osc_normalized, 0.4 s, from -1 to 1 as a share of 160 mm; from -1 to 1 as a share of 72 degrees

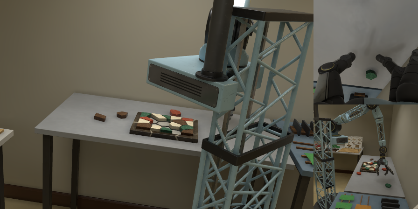R 360 -519 73, -2 -7 -100, 81 -59 3, 60, tips 0 -43 176, 30 125 157, 0 40 178, -30 121 161. Base. Camera -647 968 681, 68 -66 -33, -67 -74 11

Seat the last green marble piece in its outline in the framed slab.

[-0.181, -0.456, -0.061, 0.033, -0.006, 0.385, 0.21, 0.000, 0.000, 0.000, 0.000, 0.000, 0.000, 0.000, 0.000, 0.000, 0.000, -0.007, 0.007, 0.000, 0.000, 0.000]
